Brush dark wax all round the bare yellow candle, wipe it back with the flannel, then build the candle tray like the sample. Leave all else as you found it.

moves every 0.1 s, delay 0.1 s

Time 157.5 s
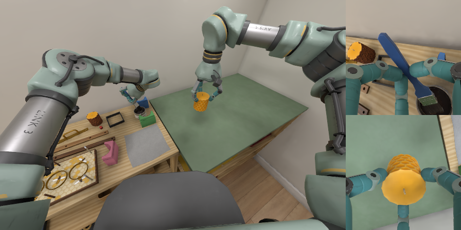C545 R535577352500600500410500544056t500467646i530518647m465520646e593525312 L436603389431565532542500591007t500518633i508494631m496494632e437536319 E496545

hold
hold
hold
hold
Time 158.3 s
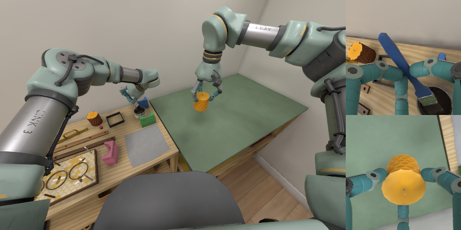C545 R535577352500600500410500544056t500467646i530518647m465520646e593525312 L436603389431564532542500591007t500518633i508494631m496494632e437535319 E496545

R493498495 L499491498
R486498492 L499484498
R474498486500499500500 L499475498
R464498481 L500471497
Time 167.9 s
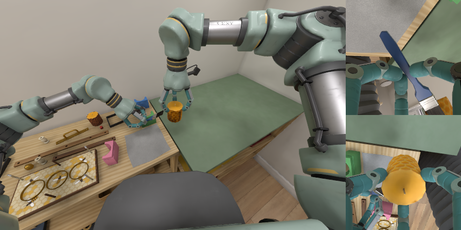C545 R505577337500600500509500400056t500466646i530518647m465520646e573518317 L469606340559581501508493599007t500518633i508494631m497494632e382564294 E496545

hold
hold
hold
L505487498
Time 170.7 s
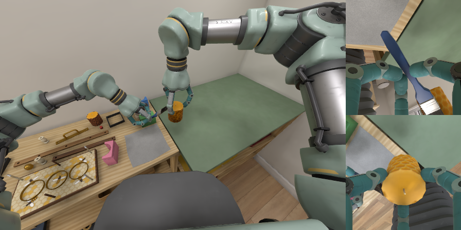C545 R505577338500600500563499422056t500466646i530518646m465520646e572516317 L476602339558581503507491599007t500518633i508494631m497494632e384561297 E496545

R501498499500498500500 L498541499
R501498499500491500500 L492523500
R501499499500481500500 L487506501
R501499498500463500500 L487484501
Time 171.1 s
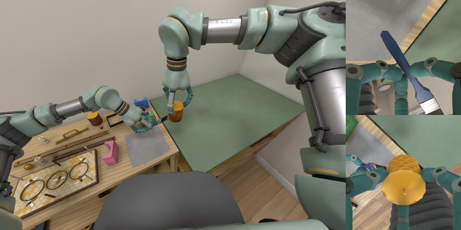C545 R505577338501600500567499426056t500466646i530518646m465520646e572516316 L474614339559581503507491599007t500518633i508494631m497494632e384568295 E496545

R501498498500449501500 L493468500
R501498498500447501500 L503460500
R501498499500456500500 L511462498
R502498499500473500500 L516474498
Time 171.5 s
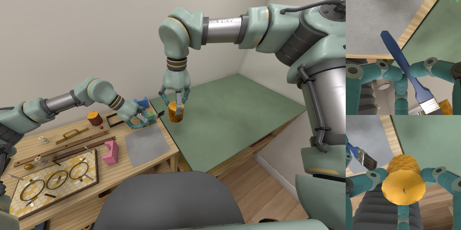C545 R505577337500600500595500470056t500466646i530518646m465520646e573515316 L472605340559581503507491599007t500518633i508494631m497494632e382564294 E496545

R501498499 L516487498
R501498499500495500500 L511500497
L506509498
L502520498
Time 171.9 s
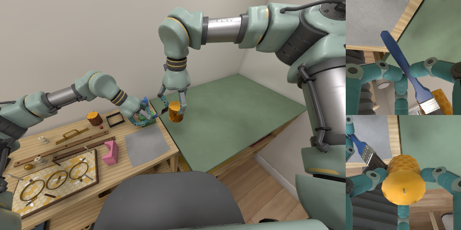C545 R505577338500600499599500487056t500466646i530518646m465520646e572515316 L476601339558581503507491599007t500518633i508494631m497494632e384562297 E496545

L501527498
L500532498e500515498
R501499498500499500500 L499531498
R501499498500492501500 L492520499
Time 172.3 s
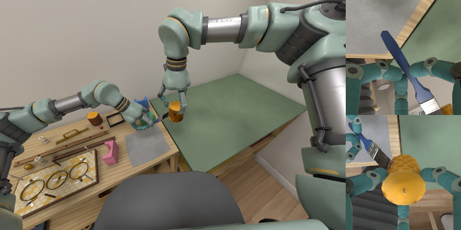C545 R505577338501600499599499487056t500466646i530518646m465520646e572515316 L476611339559581503507491599007t500518633i508494631m497494632e385566297 E496545

R501498498500482501500 L486506501
R501498499500463500500 L484489502
R501498499501448500500 L488478502
R501498499500447500500 L493473502
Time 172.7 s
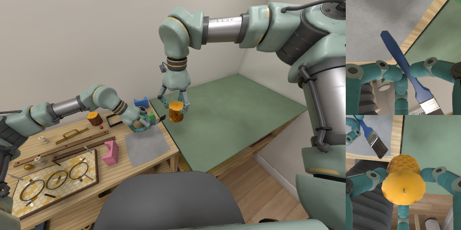C545 R505577337500600500599500513056t500466646i530518646m465520646e572515316 L472613339559581503507491599007t500518633i508494631m497494632e382567294 E496545

R501498499500457500500 L498475501
R501499499500473500500 L501483501
hold
R501499498 L502496499
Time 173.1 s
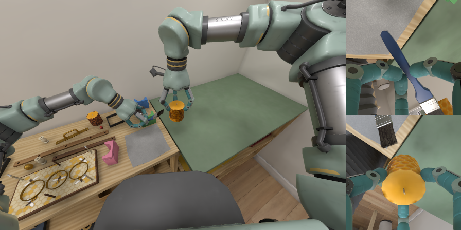C545 R505577338500600500583500556056t500466646i530518646m465520646e572514316 L471606340558581503507491599007t500518633i508494631m497494632e382563294 E496545

hold
hold
hold
L505487499501499503500
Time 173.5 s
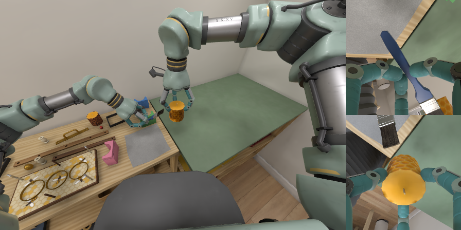C545 R505577337500600500582500558056t500466646i530518646m465520646e572514316 L471605340558581503507491599007t500518633i508494631m497494632e382563294 E496545

R501498499 L509476498501499506500
L512471498
L512475498500500504500
L513484498
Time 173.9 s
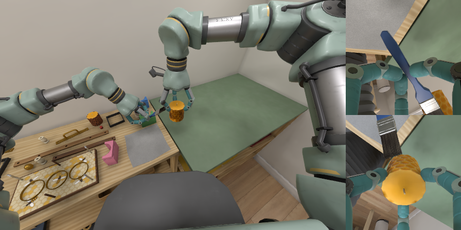C545 R505577338500600500582500558056t500466646i530518646m465520646e572514316 L474598340554584504507491599007t500518633i508494631m497494632e385557297 E496545

L512492498
L509502498
L505511498
L502528497
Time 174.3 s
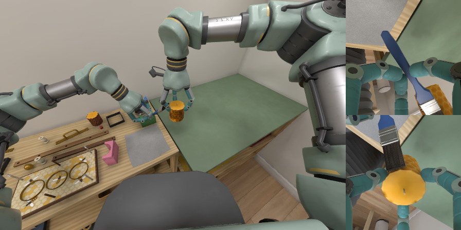C545 R505577338500600500582500558056t500467646i529518646m465520646e572514315 L477598340554584504507491599007t500518633i508494631m497494632e387557299 E496545

L501542497
L500547497
R501498499500499500500 L500541497
R501498499500493500500 L493524499
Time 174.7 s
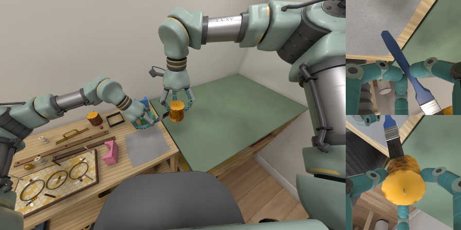C545 R505577338500600500582500558056t500467646i529518646m465520646e572514315 L477610339554584504507491599007t500518633i508494631m497494632e386563299 E496545

R501498498500485501500 L487505500
R501498498500471501500 L487479502
R501498498500459500500 L491459503
R501498499500458500500 L500449502
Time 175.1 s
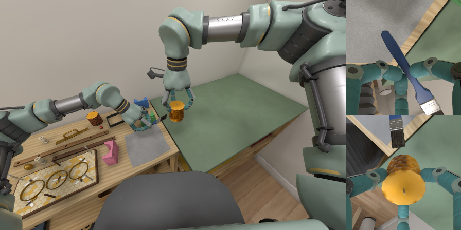C545 R505577337500600500568500573056t500467646i529518646m465520646e572514315 L473611340554584504507491599007t500518633i508494631m497494632e384565297 E496545

R501498499500466500500 L507450501
R501498499500479500500 L513464499
L514481498
L511498498
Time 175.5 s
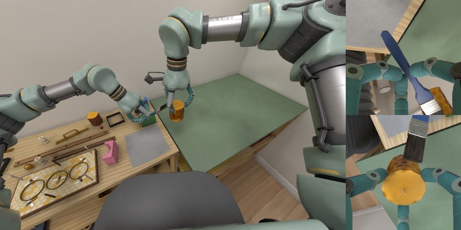C545 R505577337500600500537500593056t500467646i529518646m465520646e572513315 L475597341554584504507491599007t500518633i508494631m497494632e385557298 E496545

L507511498
L503529498
Rt501515495i479487491m521490494 L502543497
L501547497e500524498
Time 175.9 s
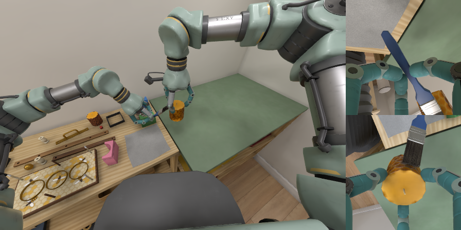C545 R505577337500600500536500593056t500467646i529518646m465520646e572513315 L477602340554584504507491599006t500517633i508495631m497494632e387559300 E496545

R501499499500498500500 L500541497
R501498499500491500500 L493523499t500489494i490502494m511513489
R501498499500481500500 L486506501
R501498498500463500500 L485484502
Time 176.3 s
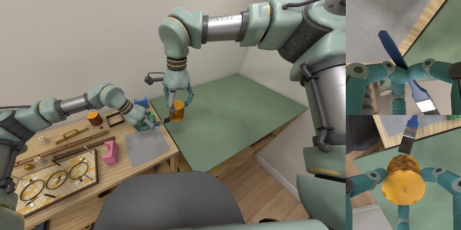C545 R505577337500600499531500595056t500467646i530518646m465520646e572513315 L476614340554584504507491599002t500514631i504501627m499491632e386565298 E496545

R501498498500449500500 L489468502t500489494
R501499498500448501500 L498460501m510515488
R501499499500456501500 L506462500
R502499499500472500500 L512474499m511515488
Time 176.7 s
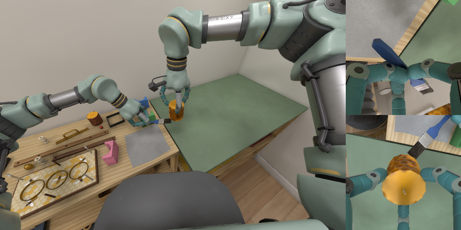C545 R505577337500600500479500598056t500467646i530518646m465520646e572513315 L472605341554584504507491599002t500514632i504501628m499491633e384561297 E496545

L515487498i492502495m511515487
L512500498
L507510497
Rt501515495i479489491 L503519498
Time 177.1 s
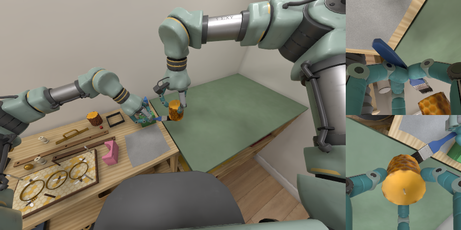C545 R505577337500600499462501593056t500467646i530518646m465520646e572513315 L476601341554584504507491599002t500514632i504501628m500491633e386558299 E496545

L502527498
L502531498
L501532498
L493520500
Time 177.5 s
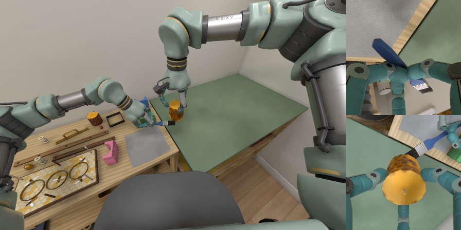C545 R505577337500600499462501593056t500467646i530518646m465520646e572513315 L477612340554584504507491599002t500514632i504501628m500491633e387565299 E496545

L485506501
L482489501
L485478500
L491473500
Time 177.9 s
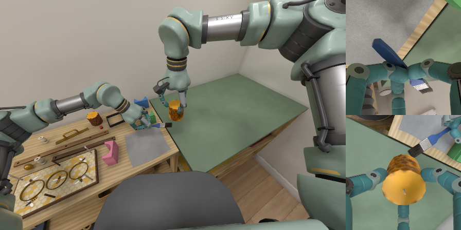C545 R505577337500600499462501593056t500467646i530518646m465520646e572513315 L472613341554584504507491599002t500514632i504501628m500491633e385565297 E496545

R501498499 L497475500
L500483499
hold
L501496499
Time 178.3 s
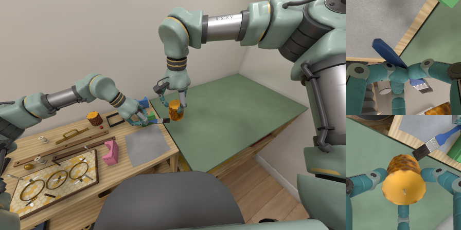C545 R505577338500600499462501593056t500467646i530518646m465520646e572513315 L471606341554584504507491599002t500514632i504501628m500491633e383561296 E496545

hold
L501498499
hold
L500498499500498500500
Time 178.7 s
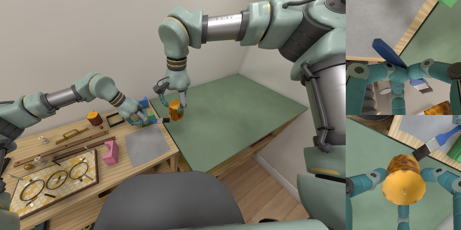C545 R505577338500600499462501593056t500467646i530518646m465520646e572513315 L471605341554584504507491599002t500514632i504501628m500491633e383561296 E496545

L499499500499496501500
L496499502497492502500
L494499504495488503500
L491499506494484504500
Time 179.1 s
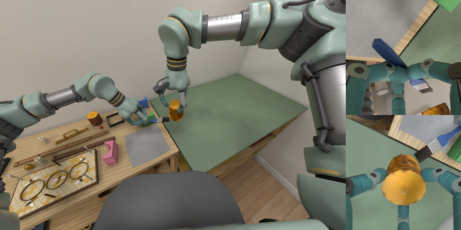C545 R505577338500600499462501593056t500467646i530518646m465520646e572513315 L470605342552585505502493600002t500514632i504501628m500491633e383561296 E496545

L489500507492479505500
L486500509492474506500
L484500511491470507500
L482500512491467507500
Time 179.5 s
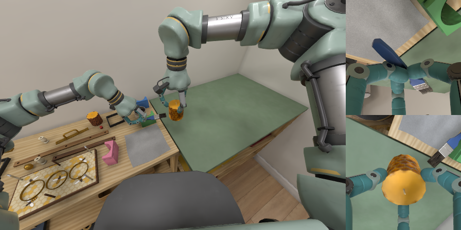C545 R505577338500600499462501593056t500467646i530518646m465520646e572513315 L465606346544589510473502596002t500514632i504501628m500491633e383558296 E496545

L482500512491466506500
L482500513493465505500
L482501513494464505500
L481501512495464505500e504492503
